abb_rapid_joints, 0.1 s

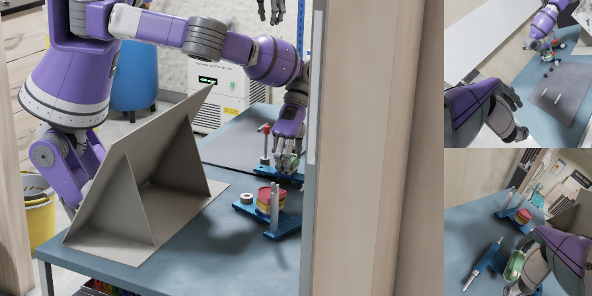R joints 109 20 -116 61 82 -97 151, 557 -239 58, 0 0 -100, -32 -95 0, 71, tips 15 3 124, 23 89 125, 6 90 125, -10 40 66. L joints 82 72 -37 113 96 -79 -7, 448 265 292, 0 0 -100, -71 71 0, 39, tips 15 -20 124, 24 -73 125, 7 -74 126, -10 -41 66. Torso joints 468. Base. Camera 647 -1857 798, -15 90 -40, 99 16 0
T_ROB_R: MoveAbsJ [108.8,20.5,-116.3,61.1,82.5,-97.1,150.8], vmax, fine, tool0;
T_ROB_R: g_MoveTo 71.2;
T_ROB_R: Set_thumb [15.0,3.5,124.2];
T_ROB_R: Set_index [23.3,89.4,125.3];
T_ROB_R: Set_middle [6.2,90.0,124.8];
T_ROB_R: Set_ring [-10.1,40.0,66.1];
T_ROB_L: MoveAbsJ [82.1,72.3,-37.5,113.4,96.2,-78.9,-6.9], vmax, fine, tool0;
T_ROB_L: g_MoveTo 38.7;
T_ROB_L: Set_thumb [14.9,-19.7,124.1];
T_ROB_L: Set_index [23.9,-73.2,125.3];
T_ROB_L: Set_middle [6.6,-73.7,125.6];
T_ROB_L: Set_ring [-10.1,-40.8,65.7];
Set_torso [468.1];
Set_base [0.0,0.0,0.0];

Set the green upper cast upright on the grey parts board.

T_ROB_R: MoveAbsJ [108.9,20.5,-116.3,61.3,82.5,-97.1,150.8], vmax, fine, tool0;
T_ROB_R: g_MoveTo 65.0;
T_ROB_R: Set_thumb [14.9,9.4,124.2];
T_ROB_R: Set_index [23.3,84.4,125.3];
T_ROB_R: Set_middle [6.2,85.0,124.8];
T_ROB_R: Set_ring [-10.1,39.9,65.7];
T_ROB_L: g_MoveTo 44.6;
T_ROB_L: Set_thumb [14.9,-14.8,124.1];
T_ROB_L: Set_index [23.8,-79.2,125.3];
T_ROB_L: Set_middle [6.6,-78.7,125.6];
T_ROB_L: Set_ring [-10.1,-40.8,65.8];
Set_base [0.0,0.1,0.0];
